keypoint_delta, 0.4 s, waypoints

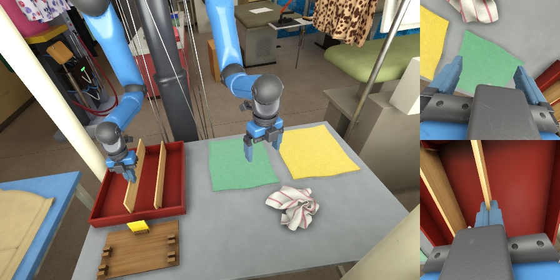R -380 607 495, 1 100 -9, -99 0 -10, 5. L 115 486 473, 0 100 0, -92 0 -40, 94. Base. Camera 708, -8 66 75, 99 12 0

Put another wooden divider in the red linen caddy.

R501510498493501504503501505 L500500500 B500500500
